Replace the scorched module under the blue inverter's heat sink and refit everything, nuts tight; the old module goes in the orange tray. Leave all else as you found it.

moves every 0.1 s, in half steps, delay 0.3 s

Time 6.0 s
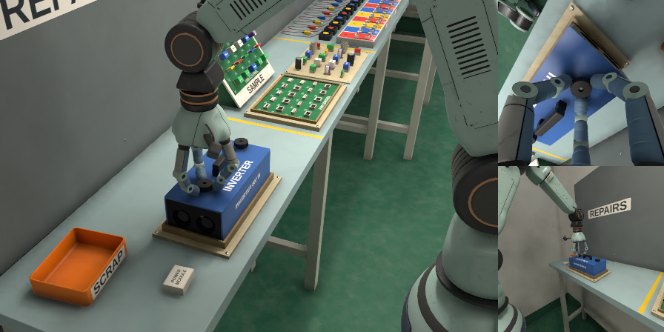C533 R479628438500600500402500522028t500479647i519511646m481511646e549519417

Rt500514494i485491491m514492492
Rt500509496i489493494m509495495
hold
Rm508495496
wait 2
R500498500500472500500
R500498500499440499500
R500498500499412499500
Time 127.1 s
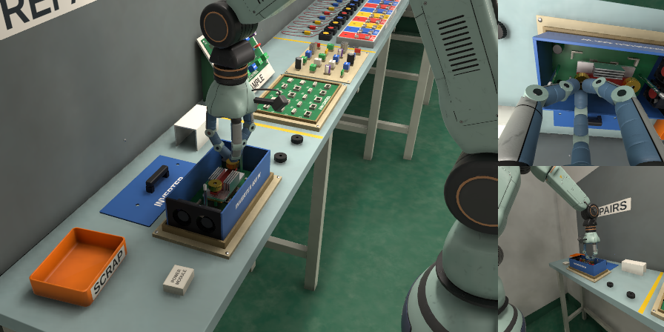C533 R490630464500600500421500439005t500490646i509505647m491505647e550520423

R500500500500618500500
R500500500501618499500
R500500500501618499500
R500500500500618500500
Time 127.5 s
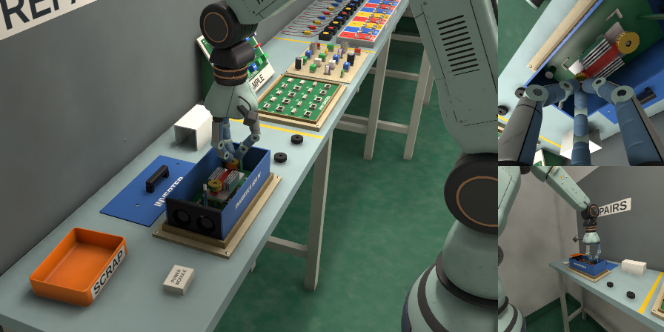C533 R490630464500600500403500523005t500490646i508505647m491505647e550520423

R500500500500618500500
R500500500501620499500
R500500500501620499500
R500500500501618501500
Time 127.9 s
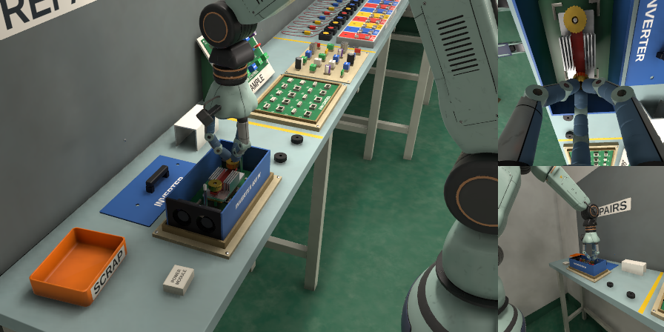C533 R490630464500600500456500590005t500490646i508505647m491505647e550520423

R500500500501616501500
R500500500500618500500
R500500500501618499500
R500500500501618499500
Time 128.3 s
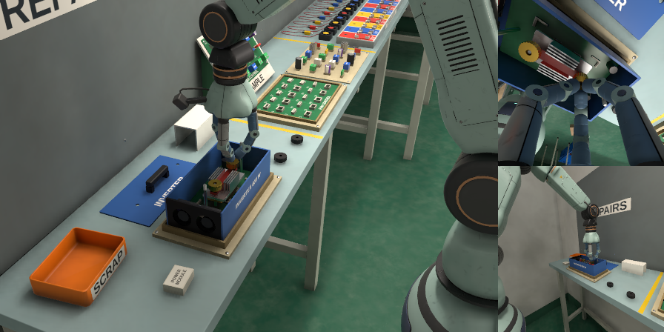C533 R490630464500600500543500590005t500490646i508505647m491505647e550520423

R500500500500616500500
R500506500500604500500
R500514500501584499500
R500518500501532499500
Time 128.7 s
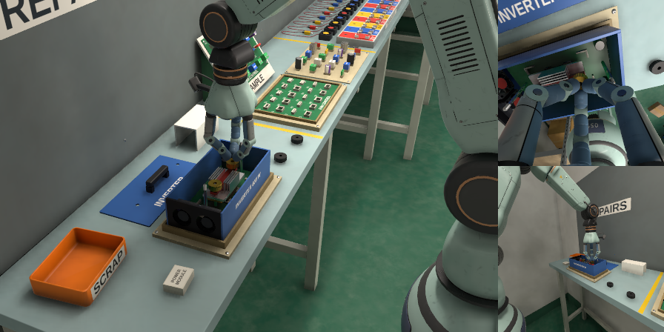C533 R490630464500600500597500524005t500490646i508505647m491505647e550520423

R500518500500470500500
R501520499500424500500t500500501
R501518499499396499500t500500501i499499500m501499500
R501518499499382499500t500504498i494496496m507496496
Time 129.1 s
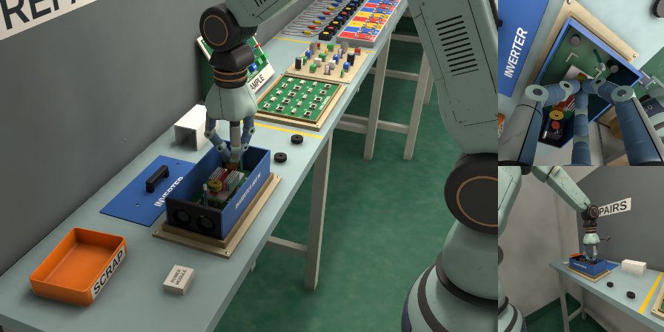C533 R490631464500600500595500469003t500490646i508505646m492505646e549520424

R503518500499380499500t500508496i488492493m512493493
R503518500499378499500t500508496i488492493m512493493
R503516500499378499500t500509496i487492492m514493492
R503516500499380499500t500510495i486491491m515492491
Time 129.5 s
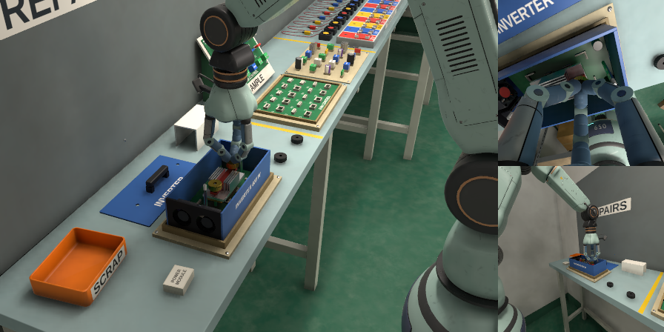C533 R490631464499600500593500536000t500492645i506505645m493504645e549520424

R503516500499380499500i487492491m514493491
R503516500499378499500t500497501i502501501m499502501
R503516500500380500500t500501500i496497498m505499498
R501516501500378500500t500506497i490494494m510495494
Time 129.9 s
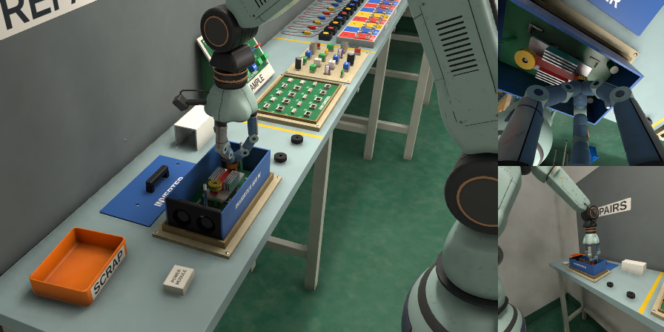C533 R490631464499600500531500595000t500493644i505503644m494502644e549520424

R501516501500378497500t500511494i484490489m517492489
R501516501500378497500t500514492i481489486m519490486
R501516501500380500500
R501514501500378500500t500511494i485490489m516492489
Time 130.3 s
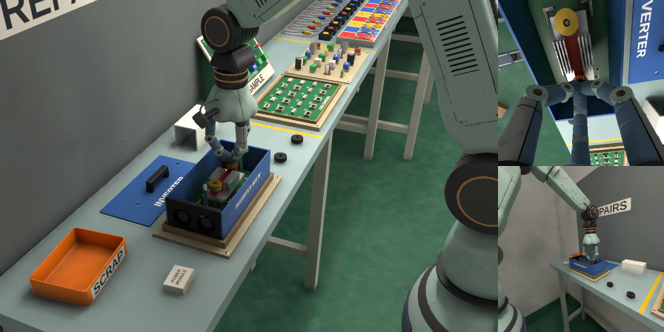C533 R490631464499600500445500584000t500492644i505504644m493502644e549520424

R501514501499378499500t500507497i490493494m511495494
R501514501499380499500t500505498i491494495m510496495
R501514501500380500500t500506497i490493494m511495494
R501516501500380500500t500507497i489492493m512494493
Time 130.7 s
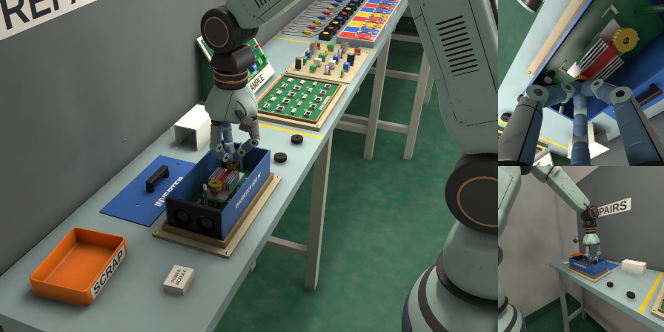C533 R490631464499600500400499510000t500494643i504504644m494502644e549520424

R501516501499378499500t500508496i488492492m513494492
R501516501499380499500t500509495i487491491m514493491
R501516501500378500500t500510495i486491490m515493490
R501514501500378500500i485490490m516492490
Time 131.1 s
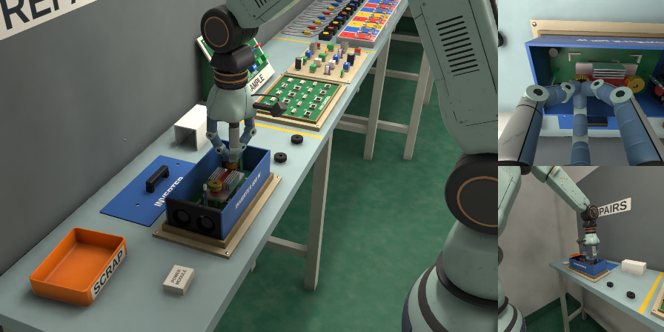C533 R490631464499600500429500429000t500493644i504504644m493502644e549520424

R501514501499380499500t500511494i484489489m517491489
R500514500499394499500i484489488m518491488
R500514500500412500500t500512493i483488487m519490487
R500514500500444500500t500513492i482488486m520490486
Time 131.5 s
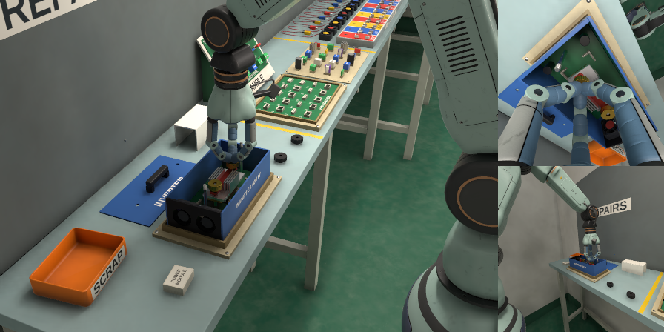C533 R490631464499600500511500401000t500494644i504504644m493502644e549520424

R500514500499476499500t500513493m520490487
hold
hold
R501502501t500512493i483489487m519491487
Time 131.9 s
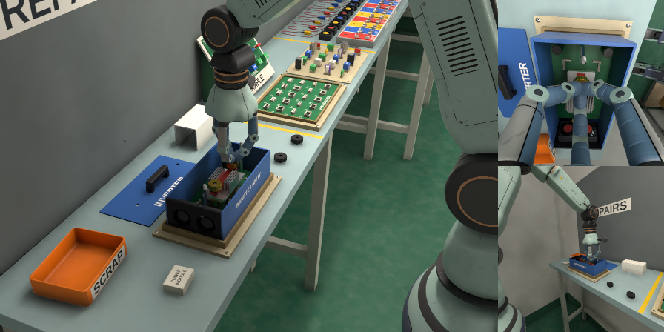C533 R490631464499600500566501425000t500494644i504504644m493502644e549520424

R501490501500502500500t500506497i490493493m512495493
R500488500500528500500t500498501i501499500m501501500
R500492500500558500500t500496502i504501502m498503502
R500498500501586499500t500500501i498498499m502500499
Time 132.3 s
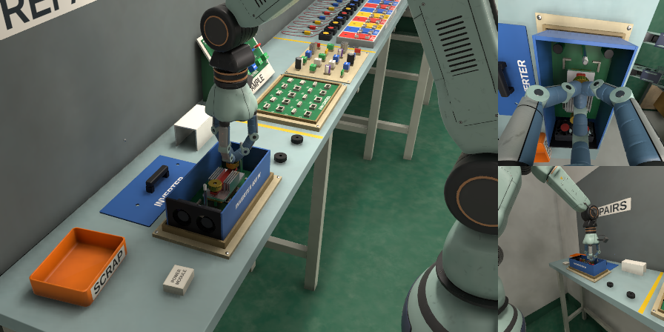C533 R490631464500600500568500426000t500493644i504504644m493502644e549520424

R500500500501608499500t500498501i502501501m499502501
R500500500500616500500t500504498i495497497m506497497
R500500500500618500500t500499500i502501501m499501501
R500500500500618500500t500500501
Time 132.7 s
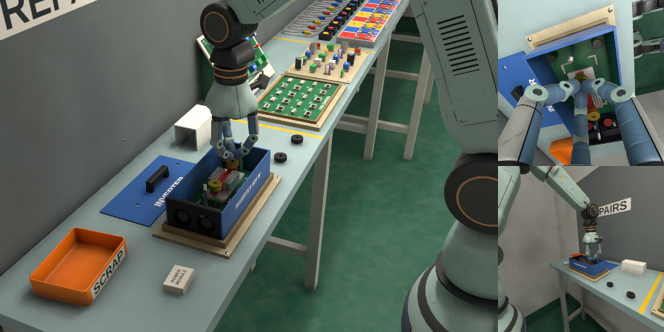C533 R490630464500600500524500403001t500491646i507504645m492504645e550520423

R500500500501616499500t500499501
R500500500501618499500m499501501
R500500500500618500500
R500500500500618500500
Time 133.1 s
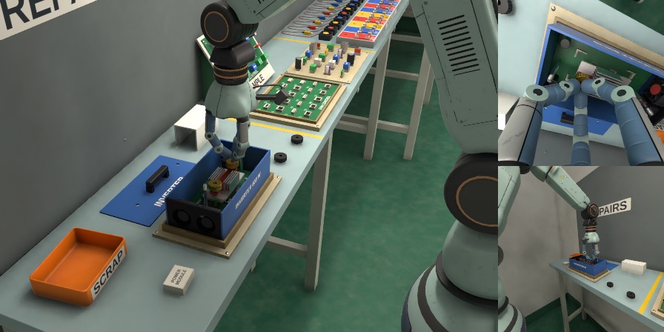C533 R490629464500600500440500420003t500490646i508505646m492504646e550520423

R500500500500618500500
R500500500500618500500
R500500500500618500500
R500500500501618499500
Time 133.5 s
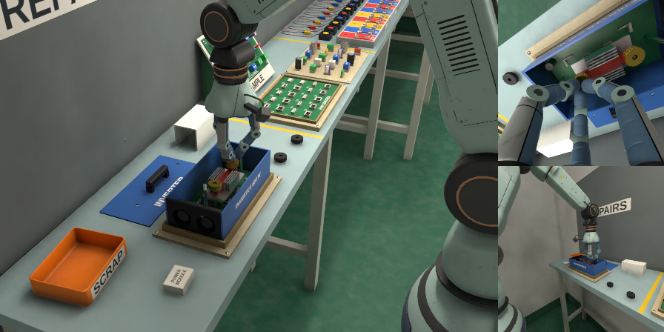C533 R490629464500600500400500497004t500490646i508505646m491505647e550520423

R500500500501618499500
R500500500500616500500
R500500500500618500500
R500502500500618500500
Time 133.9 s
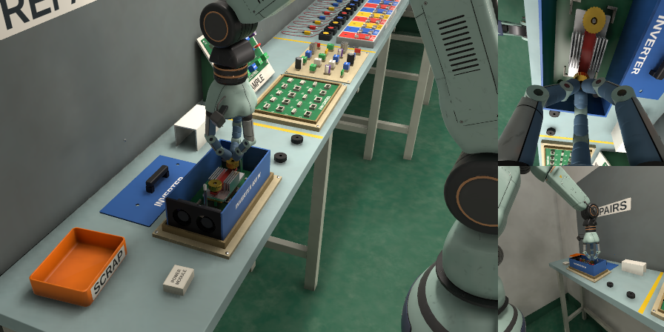C533 R490629464500600500434500575004t500490646i508505646m491505647e550520423

R500502500501618499500
R500500500501618499500
R500500500501618501500
R500500500501618501500
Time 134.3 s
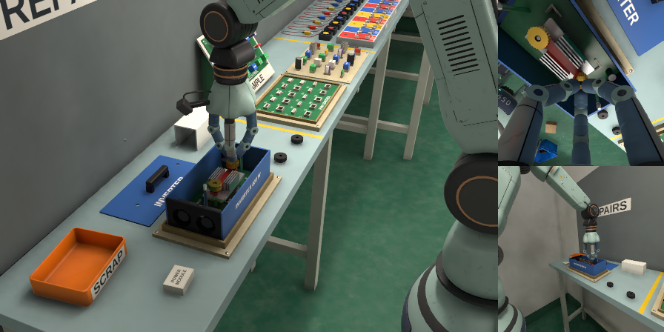C533 R490630464500600499517501598004t500490646i508505646m491505647e550520423

R500500500501618499500
R500500500501618499500
R500502500500616500500
R500508500500598500500
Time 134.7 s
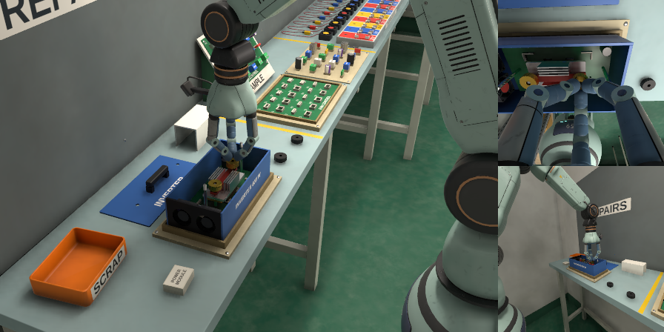C533 R490629464500600500587500549004t500490646i508505646m491505647e550520423

R500514500500570500500
R500516500500514500500
R500518500500456500500
R500518500500414500500t500499501
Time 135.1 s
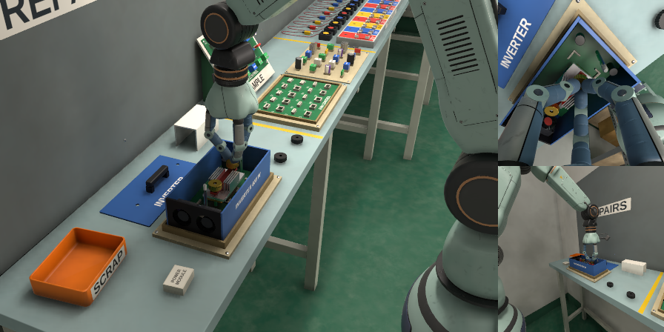C533 R490631464500600500597500474004t500490646i508505646m491505647e550520423

R501518499499390499500i501500501
R501518499500380497500t500501500i498498499m502499499
R501518499499378499500t500505498i493495496m507496496
R503518500499380499500t500509496i489492493m512493493
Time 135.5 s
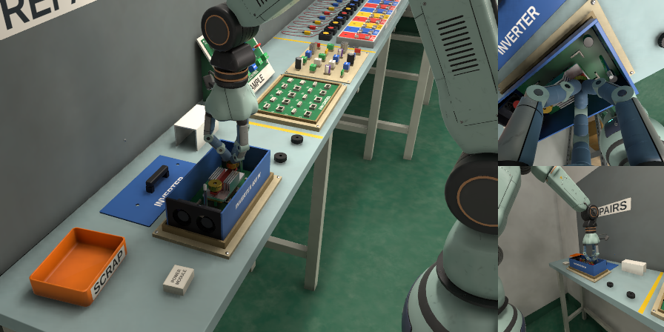C533 R490631464499600500599501511002t500491645i507505645m492504645e550520424

R503516500499380499500t500508496i489493493
R503516500500378500500t500508496i489493493m513493493
R504516501500380500500
R504516501500380497500i489493493m512494493
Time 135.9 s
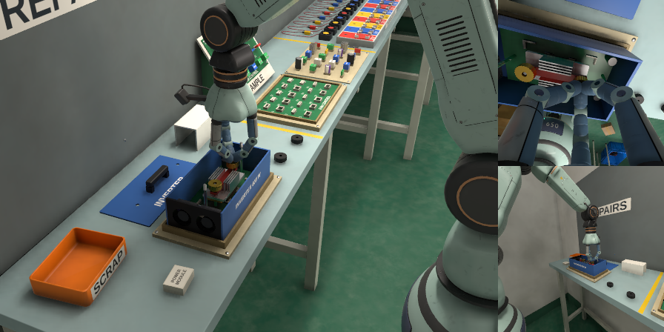C533 R489631464499600500555500584000t500493644i506504644m494503645e549520424

R501516501500378497500
R501516501499380499500
R503516503500380500500
R503516503500378500500
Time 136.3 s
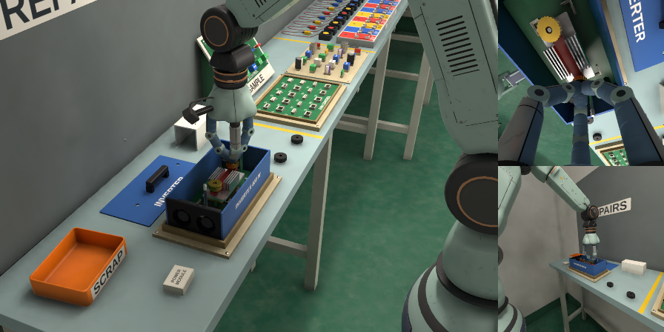C533 R490631464500600500469500595000t500494644i506504644m494503644e549520424

R503516503500378500500
R501516501499380499500
R500516503500380497500
R500516503500380500500
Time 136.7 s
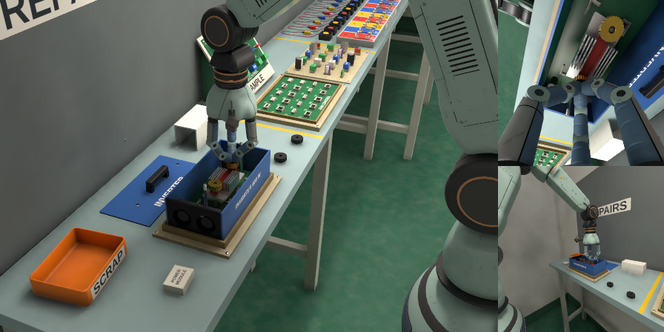C533 R490631464499600500407499536000t500494644i506504644m494503644e550520424

R500516503500380500500
R500516503500378500500t500503499i494496497m506497497
R500516503500378500500t500501500i497497499m503498499
R500516503500380500500
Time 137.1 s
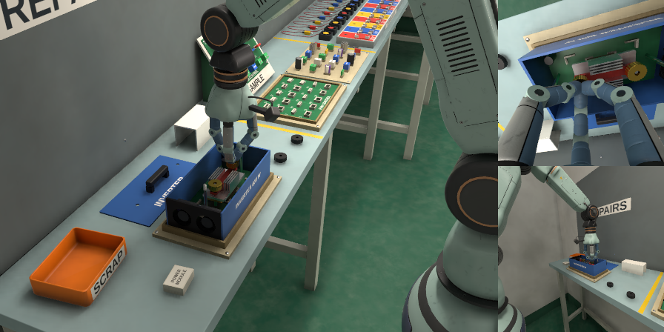C533 R490631464499600500413499451000t500494644i506504644m494503644e549520424

R500516503499380499500i497497498m504498498
R500516503499378499500t500502499i496496497m505497497
R499516501500382500500t500503499i495495497m507496497
R500516500500398500500t500504498i493495496m508495496
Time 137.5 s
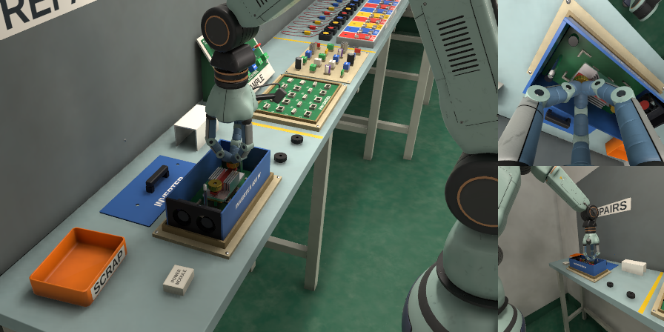C533 R490631464499600500484500401000t500494644i506505644m494504644e550520424

R500516500500420500500i492494496m509495496
R500516500499456499500t500505498i491493495m510495495
R500516500499484499500t500506497i490493494m511494494
Rt500507496i490493493m512494493
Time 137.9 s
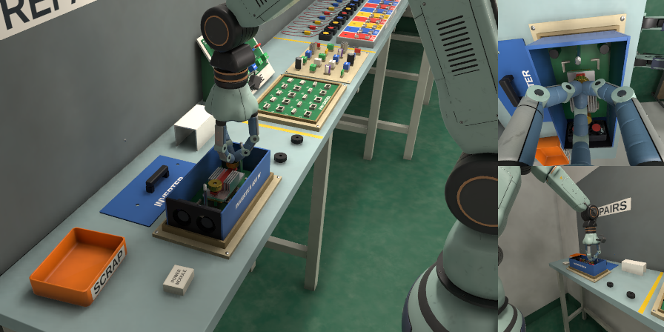C533 R490631464500600500558500419000t500494644i506505644m494503644e549520424

Rt500508496i489492492m513493492
R500514500i488492492
R501500499t500504498i493495495m508495495
R501488499500502500500t500495501i503501500m498501500
R500486500500526500500t500483502i515508502m486509502
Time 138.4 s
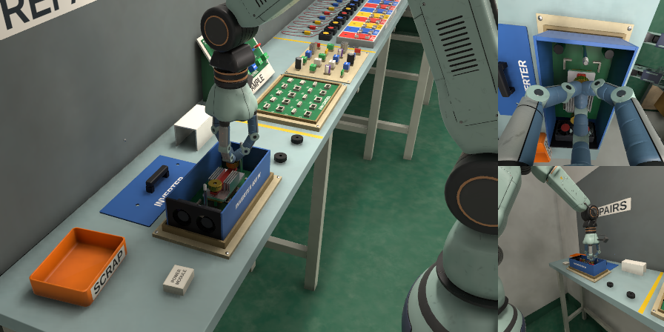C533 R490631464500600500568500426000t500494644i505504644m494503644e549520424

R500492500500556500500t500483502i516509502m485509502
R499496501501584499500m487508502
R500496500501602499500
R500500500500610500500i502501501
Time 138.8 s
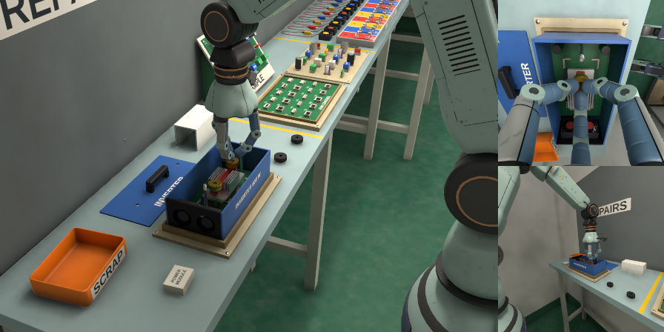C533 R490629464500600500557500418013t500484645i512507645m488507645e550520423

R500502500500614500500
R500500500500612500500
R500498500500610500500
R500500500500612500500
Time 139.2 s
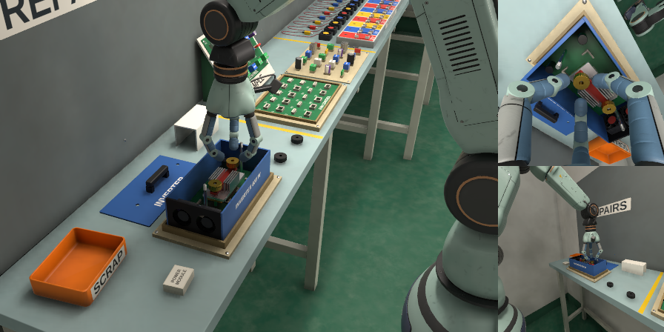C533 R490629464500600500484500401034t500475646i522513646m478512646e551520423

R500502500501610499500
R500502500501594499500
R500500500500572500500
R500508500500540500500
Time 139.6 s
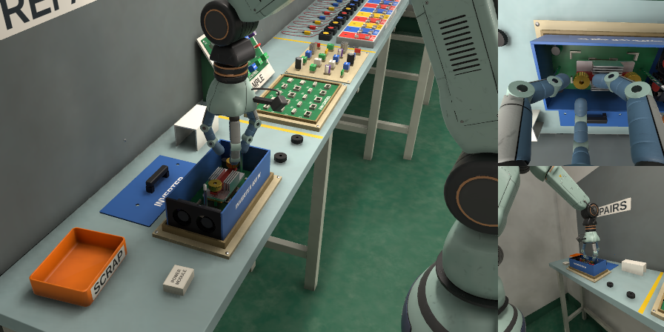C533 R490629464500600500415500447034t500475646i521513647m478512646e551520423

R500518500
R500522500500502500500
R500518500t500505500i495497500m505497500
R500510500m508495500
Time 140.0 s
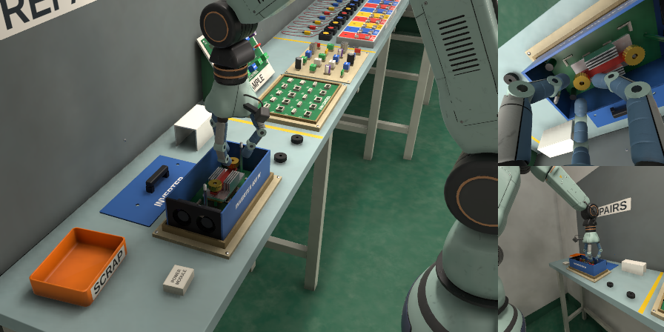C533 R490630464500600500401500488034t500475646i521513647m478512646e550520423

Rt500505500m504498500
Rt500505500i495497500m504498500
Rt500503500i499499499m501500500
Rt500503498i494496497m506497497
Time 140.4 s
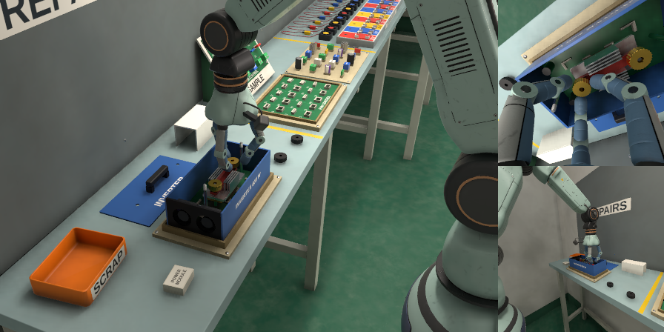C533 R490633464500600500401500488025t500479646i518511647m483510647e549521424

Rt500506497i490494495m510494495
Rt500508496i487493494m512493494
Rt500506497i490495495m509495496
R500498500m508495496
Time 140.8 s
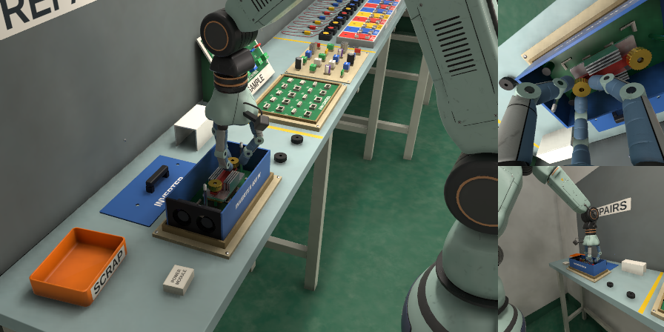C533 R490633464500600500401500488021t500482646i517510647m484509646e549521424

hold
R500496500
R500496500
R500496500
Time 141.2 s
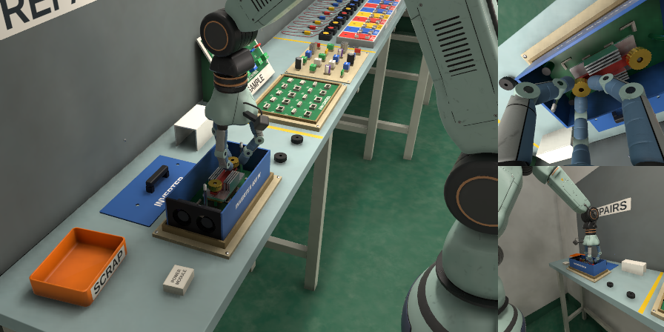C533 R490633464500600500401500488020t500482646i516509646m485508646e549521424

hold
hold
hold
R500482500
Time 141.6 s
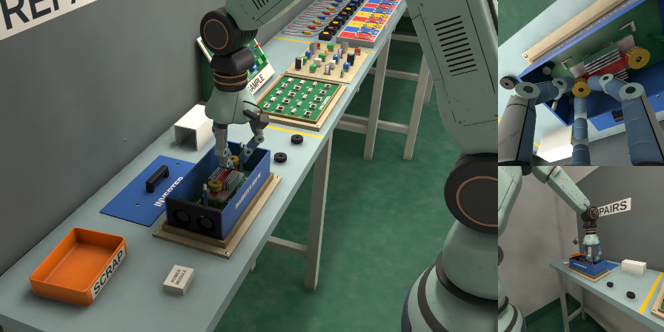C533 R490632464500600500401500488020t500482646i516509646m485508646e549521424

R500464506
R504450525
R505448551
R507468576
R509490594
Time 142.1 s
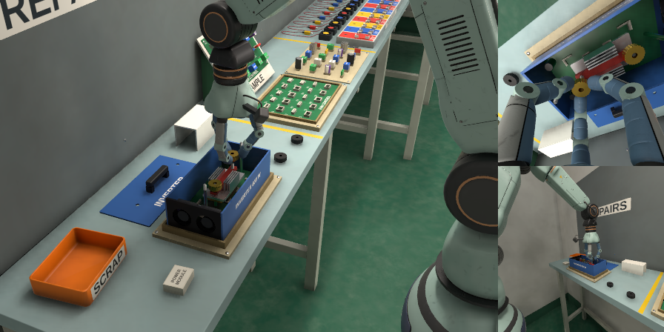C533 R490628464500600500401500488020t500482646i516509646m485508646e551520423

R509500603t500508497i489494495m511494495
R510502606500500500500t500509496i488494494m512494494
R512502603t500508497i489494495m511494495
R511502601t500506497i490495495m509495495
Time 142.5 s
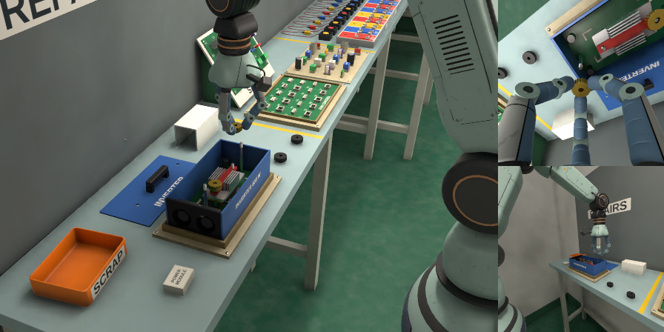C533 R492621479500600500401500488020t500482646i516509646m485508646e550521428

R509502600t500507497i489494495m510494495
R509506600t500508496i488494494m512493494
R510526593t500508497i489494495m510494495
R508550577t500509496i488494494m512494494
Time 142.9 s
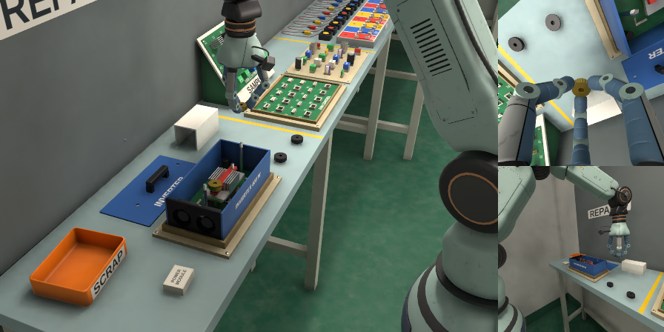C533 R494621502500600499401500488020t500482646i516509646m485508646e545528440

R504576549i487493493m512493493
R502590521
R500582503
R499568499
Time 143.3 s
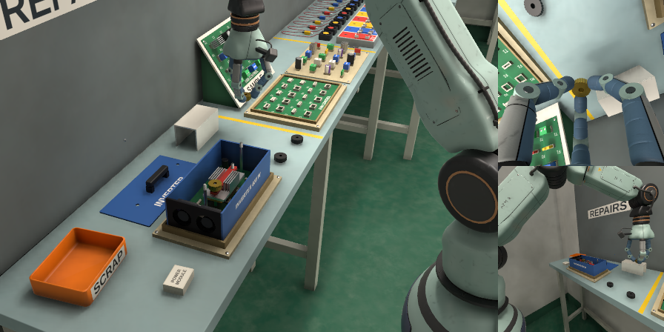C533 R496627522500600499401500488020t500482646i516509646m485508646e541538454

R500548500
R501532499t500506498i492496497m508496497
R501516499t500502499i497499499m503499499
Rt500499500i501501500m499500500
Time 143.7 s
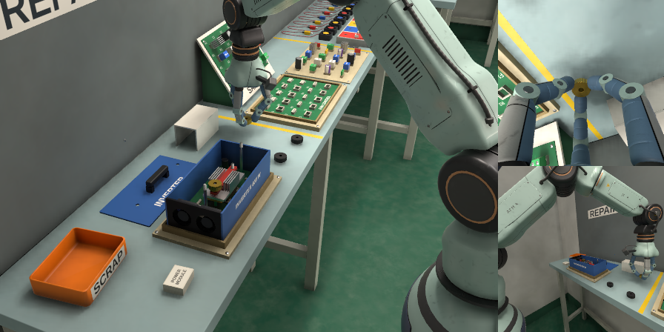C533 R496644525500600500401500488019t500482646i516509646m485508646e538545459

Rt500497500i503501500m497501500
Rt500495500i504502500m496502500
hold
Rm497502500
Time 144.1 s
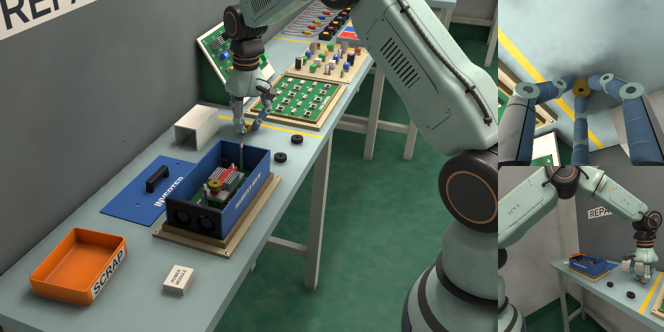C533 R496648525500600500401500488021t500481646i517509647m485509646e538546460

Ri501501500
Ri501501500m498501500
R500496500t500499500i501501500m498501500
R500494500
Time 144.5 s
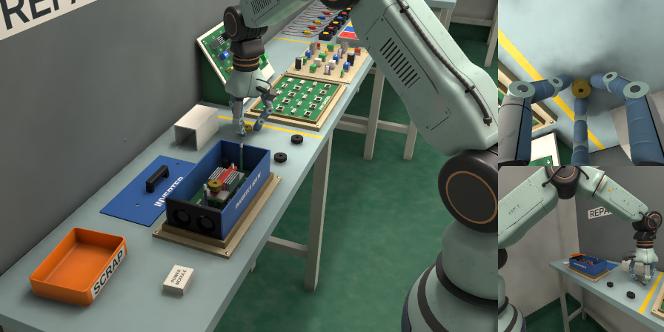C533 R496649525500600500401500488030t500476646i521511647m480511646e538546460

Rt500499501m499501501
hold
hold
hold
R500482500
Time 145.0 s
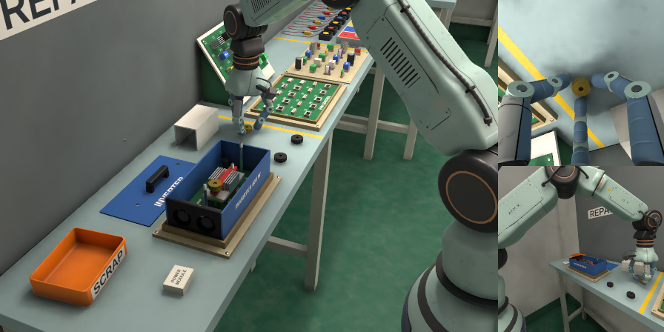C533 R496648525500600500401500488034t500475647i522512647m478512647e538546460

R500462500
R500438500
R499418499t500501500i499500500m501500500
R497410489500506500500t500505499i495498499m506497498
R494412473500516500500t500503500i498499500m503499500
